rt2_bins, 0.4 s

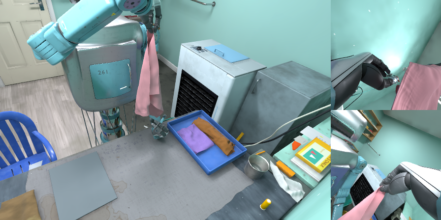R 368 75 620, -29 33 -90, -47 77 44, 0, tips 14 41 125, 21 49 125, 3 45 124. L 433 68 242, -10 -56 82, -98 -7 -17, 16, tips 15 -31 124, 21 -62 125, 4 -62 125. Base. Camera 945 -253 814, -62 46 -64, 53 84 9

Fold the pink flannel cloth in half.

0 128 128 128 128 128 128 255 128 128 128 128 128 128 128 128 128 114 124 128 128 128 128 213 128 128 128 128 128 128 128 128 128 128 128 128
